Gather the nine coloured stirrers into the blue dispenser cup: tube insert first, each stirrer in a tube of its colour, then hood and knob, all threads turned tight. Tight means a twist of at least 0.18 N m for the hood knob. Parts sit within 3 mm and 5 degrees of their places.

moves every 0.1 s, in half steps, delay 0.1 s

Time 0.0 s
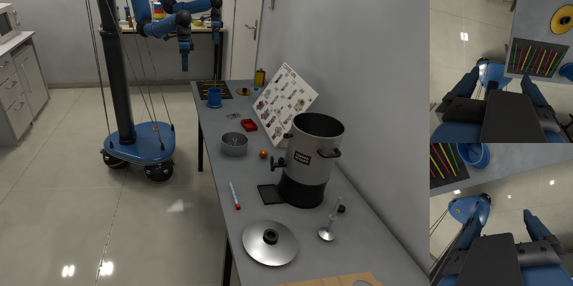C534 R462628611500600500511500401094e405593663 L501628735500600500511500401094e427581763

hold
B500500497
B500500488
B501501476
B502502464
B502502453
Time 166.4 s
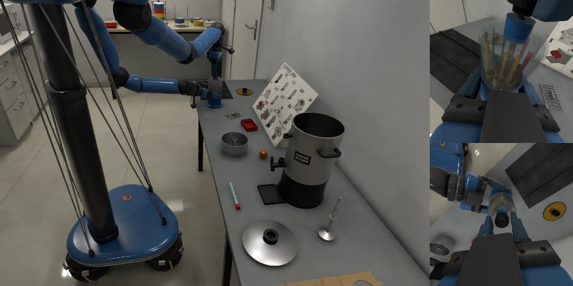C534 R502644632500600500512500599040e467594561 L504674634573539556560500420078e386631581

R500498500500406500500
R500500500500406500500
R500500500500406500500
R500500500499414502484
R500500500499446502500
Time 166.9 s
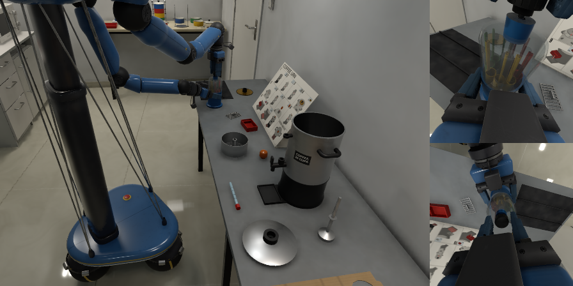C534 R502644632500600499428500570040e467594561 L504674634573539556560500420078e386631581

hold
hold
hold
R500500500500500500494
R500500500500508500500
R500500500501550498500
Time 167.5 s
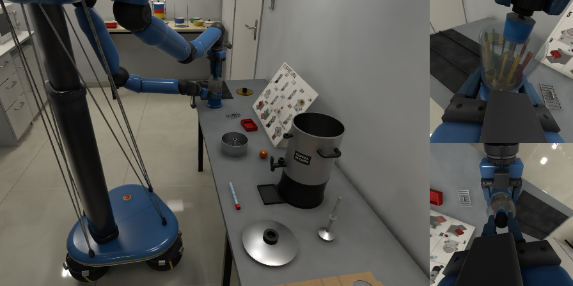C534 R502644632500600499426500568028e467594561 L504674634573539556560500420078e386631581

R500500500501592498500
R500500500500612500500
R500500500500616500500
R500500500500616500500
R500500500500616500500
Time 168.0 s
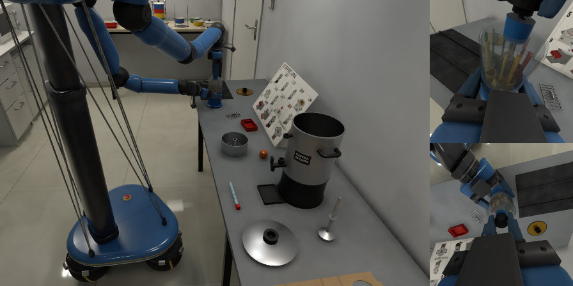C534 R502644632500600500508500600028e467594561 L504674634573539556560500420078e386631581

R500500500500616500500
R501500498498616499500
R501500498498616499500
R501500498500616500500
R499500497500618500500
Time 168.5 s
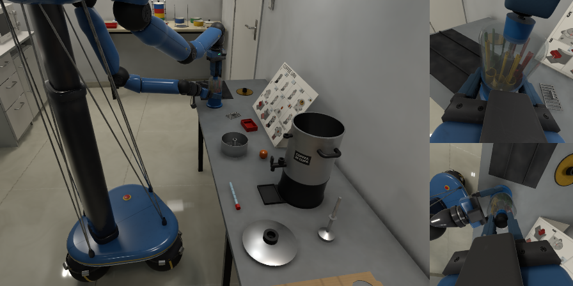C534 R502645632500600500596500529028e467594561 L504674634573539555560500420078e386631581

R499500497498618499500
R498500499498616499500
R500500500498614499500
R499500497500616500500
R499500497500616500500
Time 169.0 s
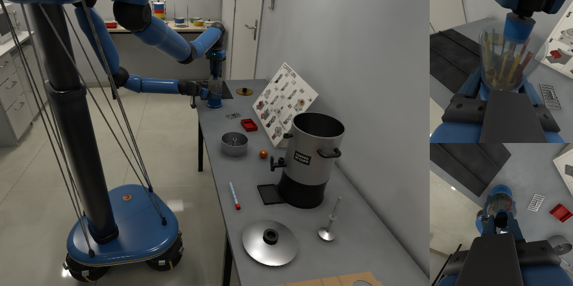C534 R502645632500600500576500435028e467594561 L504674634573539555560500420078e386631581

R498500499498616499500
R500500500498616499500
R498500499498616499500
R499500497498616499500
R499500497498616499500
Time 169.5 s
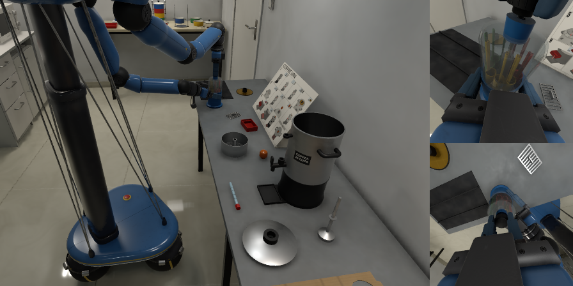C534 R502645632500600500477500403028e467594561 L504674634573539555560500420078e386631581

R498500499498616499500
R498500499500616500500
R498500499500618500500
R500500500500616500500
R500500500500608500500
